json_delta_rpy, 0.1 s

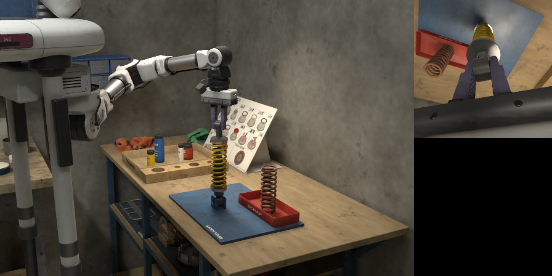R 662 -146 301, 0 0 -100, -33 95 0, 21. Camera -361 -1325 675, 61 75 -26, 77 -64 0

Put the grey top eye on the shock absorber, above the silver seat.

{"arm": {"position": {"x": 0.0, "y": -0.1, "z": 0.0}, "rotation": {"roll": 0.2, "pitch": 0.0, "yaw": -12.1}, "grip": 0.00}}
